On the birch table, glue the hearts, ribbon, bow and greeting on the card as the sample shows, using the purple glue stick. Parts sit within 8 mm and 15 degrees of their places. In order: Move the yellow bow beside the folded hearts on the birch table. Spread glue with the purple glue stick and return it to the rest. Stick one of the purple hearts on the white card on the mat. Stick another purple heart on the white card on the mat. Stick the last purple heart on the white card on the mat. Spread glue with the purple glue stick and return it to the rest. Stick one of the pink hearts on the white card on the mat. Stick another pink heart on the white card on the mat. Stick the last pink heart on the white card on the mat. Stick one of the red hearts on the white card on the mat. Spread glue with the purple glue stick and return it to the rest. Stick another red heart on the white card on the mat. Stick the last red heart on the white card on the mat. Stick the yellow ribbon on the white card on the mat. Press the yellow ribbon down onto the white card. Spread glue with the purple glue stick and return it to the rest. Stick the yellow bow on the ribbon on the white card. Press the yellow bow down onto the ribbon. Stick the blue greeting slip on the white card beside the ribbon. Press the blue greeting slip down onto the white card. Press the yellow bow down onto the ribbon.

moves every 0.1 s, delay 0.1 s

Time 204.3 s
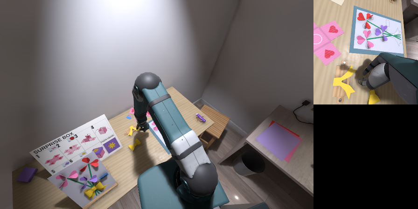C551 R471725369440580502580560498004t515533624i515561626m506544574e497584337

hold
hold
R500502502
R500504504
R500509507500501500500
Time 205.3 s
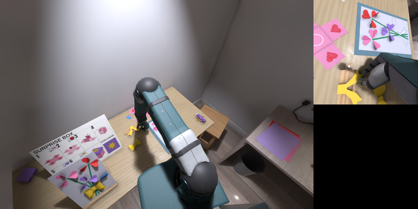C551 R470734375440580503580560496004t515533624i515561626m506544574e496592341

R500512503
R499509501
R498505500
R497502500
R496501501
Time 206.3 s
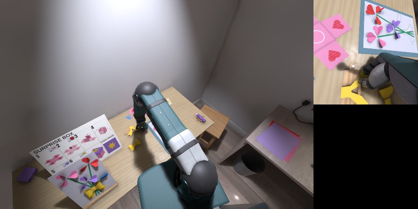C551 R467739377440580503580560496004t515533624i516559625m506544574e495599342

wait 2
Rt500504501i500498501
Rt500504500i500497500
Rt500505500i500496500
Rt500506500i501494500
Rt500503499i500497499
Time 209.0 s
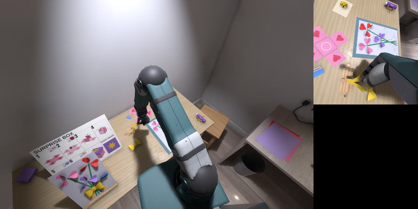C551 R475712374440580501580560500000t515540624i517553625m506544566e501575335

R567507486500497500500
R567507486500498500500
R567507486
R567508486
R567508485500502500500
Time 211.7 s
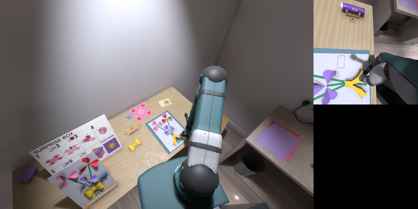C551 R553731359440580506579560492000t516541624i517553626m506544566e559584347

R506512499
R505512500t500505499i500495498
R503511499
R502508499
R502504500
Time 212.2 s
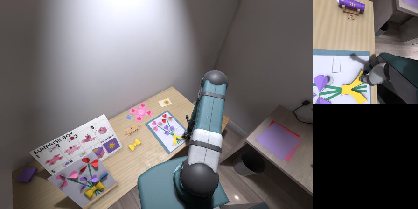C551 R556737358440580506579560492000t516541624i516555626m506544566e562590348

hold
R500501500
hold
Rt501504499i501495499
Rt500501500i500498500
Rt500499500i500501500
Rt500497500i499504500
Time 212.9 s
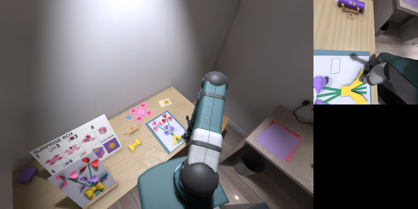C551 R556738359440580506580560492000t516540625i516554626m506544566e562591349

Rt500496500i499506500
Rt500494499i499509500m500499503
Rt500494499i499509500m500499505
Rt500497499i499510500m500500505
Ri499509501m500500504
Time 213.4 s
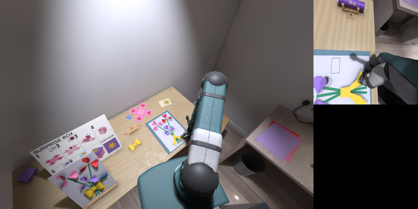C551 R556738358440580506580560492002t516533624i516557624m506543569e562591349

R502500500t500501500i499509501
R503500500i498509502m500500502
R506499500
R508497500i498509503
R504493499
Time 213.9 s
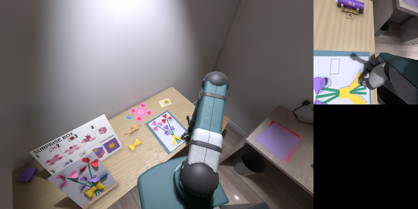C551 R557738358440580506580560492004t516533624i516560624m506544574e563591348

R496490499
R482494500i499503501
R473500501500499500500i501495499
R477505501i501493499
R488507501
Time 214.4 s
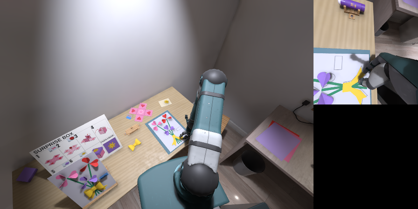C551 R552736358440580506580560493008t516533624i515567626m506544574e559588349

R496507500i500497500
R499506499
hold
hold
Ri499505501
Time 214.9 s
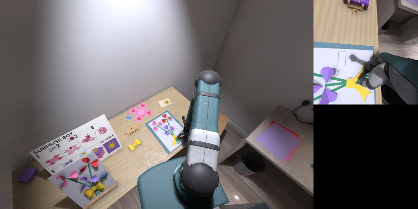C551 R549738358440580506580560493003t516533624i516557625m506544574e556591350

hold
R499498501i499506501
R496495502i499507502
R488493505i499506502
R480495507
R482500507i500498499
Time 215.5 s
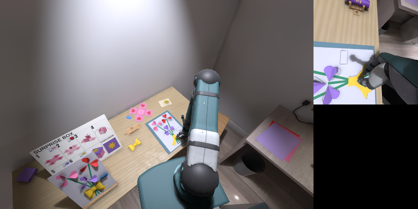C551 R547736359440580506580560493006t516533624i515563626m506544574e554589350

R488505506
R495506503i500497499
R499506501i500499500
R500504500
hold
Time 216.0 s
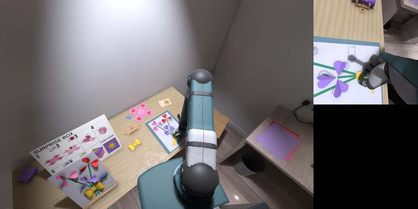C551 R541738362440580506580560493003t516533624i516558625m506544574e548591352

Ri499505501
hold
Ri499507502
Ri499507502
Ri499508502
Ri499509502
hold
Ri498510503
hold
R499499500i498511503
R499496500i498512502
R500487500i498512502
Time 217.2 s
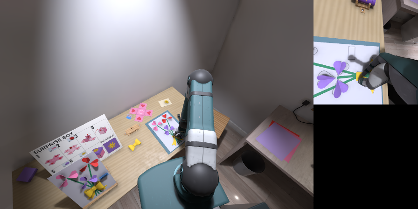C551 R541738362440580506580560493003t516533624i516558625m506544574e548590352

R503478501
R512473506504498499500i500499499
R524474513508496498500i501493498
R540482522512493496500i501493498
R552490530516490493500
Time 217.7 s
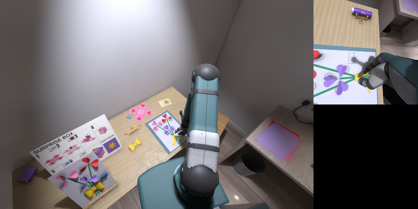C551 R546727364441580509580559499007t516533624i515565626m506544574e552581347

R558496533518488489500i500498500
R561497534518486486500
R562497534516485483500
R562497534515485481500
R561498534513485479500
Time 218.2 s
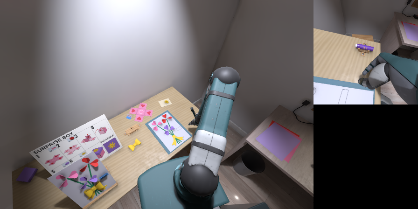C551 R575724382454586521586538533005t516533624i515561625m506544574e569582343

R557498532512486478500
R545498525509489481500
R532499517506492486500
R517499509503496492500
R507500502
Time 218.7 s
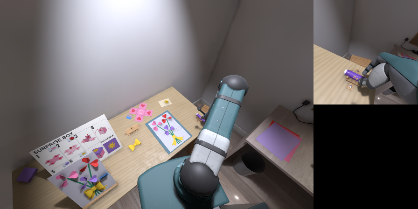C551 R601723397478593529583502556004t516533624i515561625m506544574e578590341

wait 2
R500500500
hold
Rt499499501i500502501m500500501
Rt499490502i500513502m499501511
Rt499474502i500527502m498510532
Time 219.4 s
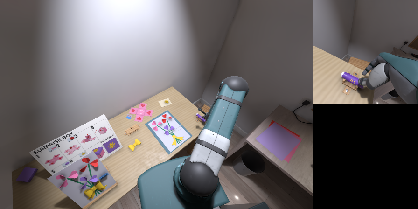C551 R603723398480593530582500557005t515532624i515561626m506544574e579591341

Rt500463499i503536499m497539546
Rt501465497i503530497m498559538
Ri505519496m500544519
Ri504508498m501525502
Rt500497499m501511499
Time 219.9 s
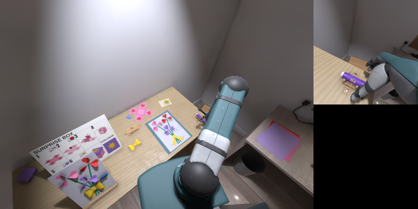C551 R603723398480593530582500557093t515491624i519603625m504595626e579591341

hold
hold
hold
hold
R499502501t500513501i500492501m500491500
R498505503t500517501i500488501m500488500
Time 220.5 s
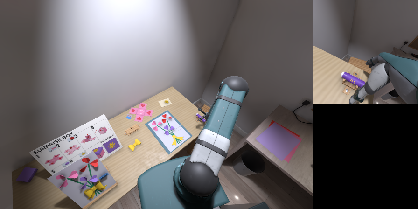C551 R603723398480593530582500557096t515488623i521605624m504606625e579591341

R497511508500499500500i500487500m500488500
R496517511500498500500t500512500i500489500m500488500
R495520511500498500500t500514500i500488500m500488500
R495520510500498500500t500513500i500488500m500488500
R497517507t500505500i500489500m500488500
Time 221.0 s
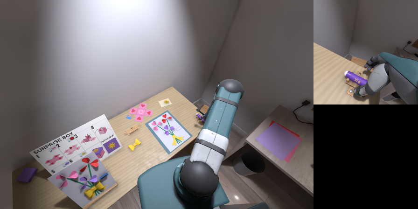C551 R601730402479593529581500559062t515510624i521587626m505587625e578598344

R499514503t500503500i500495500m500495500
R500510501t500502500i500496500m500495500
R500507500m499500500
R500503500m500498500
Rt500502500i500497500m500499500
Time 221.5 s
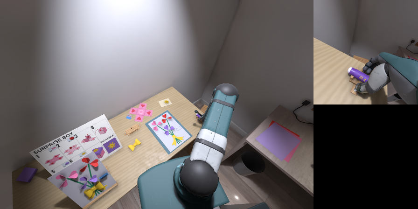C551 R600736404479593529580500559043t515517624i521576625m504576625e578604346

Rt500499500i500499500m500499500
Rt499500500i500501500
Rt500504500i500495500m500495500
hold
Rt500505500m500495500
Rt500504500i500495500m500495500
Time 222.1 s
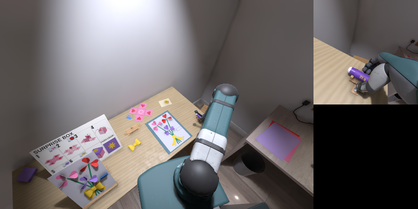C551 R600737404479593529580500559035t515521624i521571625m504572625e578605346

Rt500504500i500495500m500495500
Rt500504500i500495500m500495500
Rt500504500i500494500m500495500
Rt500504500i500499500m500495500
Rt500505500m500501500
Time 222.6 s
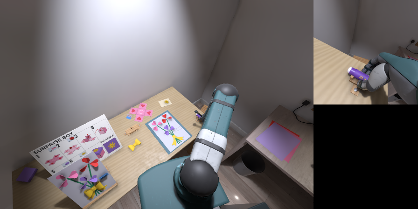C551 R600737404479593529580500559024t516526624i521565626m504566625e578605346

Rt500501500i500496499m500499499
Rt500507498i500491498m500496498
Rt501513496i499487496m500493497
Rt501517494i499485495m500492497
Rm500493498
Rt501517495m500493498
hold
R500499499
R500495499
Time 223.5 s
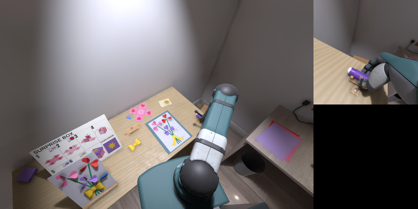C551 R600737404479593529580500559019t516529624i521563626m504564625e578605346

R499490499
R499481499
R499474499500499499500
R495471496499495496500
R488473491499490492500
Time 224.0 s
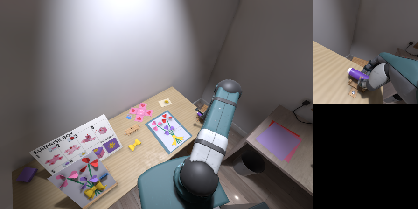C551 R600728403480594529580499560019t515529624i521562625m504564625e577598344

R477481485498483486500
R467490481497476481500
R460497478496472478500
R458499476496471476500
R457500475497470475500
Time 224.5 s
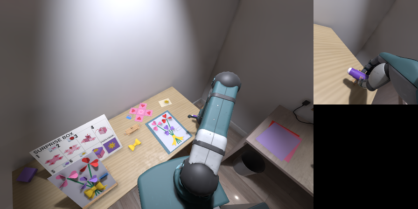C551 R586721393501598520548482586019t515529624i521562625m504563625e571588344

R456501474497470474500
R456502474498470473500
R457502474499470473500
R457502473500470472500
R457503472501470472500
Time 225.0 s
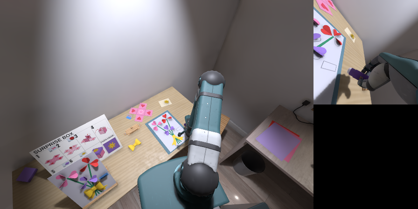C551 R566721379536589527485477596019t515529624i521562625m504563625e560591349

R458503471502470471500
R459503471503470471500
R461504472505471472500
R464504474506474474500
R472503480505479480500
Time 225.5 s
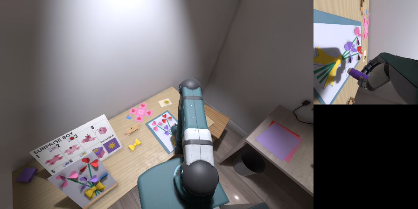C551 R546721365554562557431495572019t515529624i521562625m504563625e542606356

R482502487503486486500
R491501493502493493500
hold
hold
R500500500500500500500
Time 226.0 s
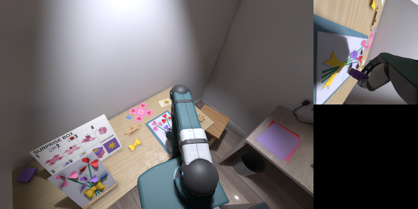C551 R539721361553549569419505559019t515529624i521562625m504563625e533615357

hold
R500501500
R500502500
R499504501
R499505501
R500505500
R500505500
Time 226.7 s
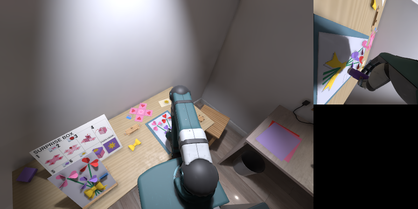C551 R539723361553549569419505559019t515529624i521562625m504563625e532617357

R499505500
R499505500
R499505500
R500505500
R500505500
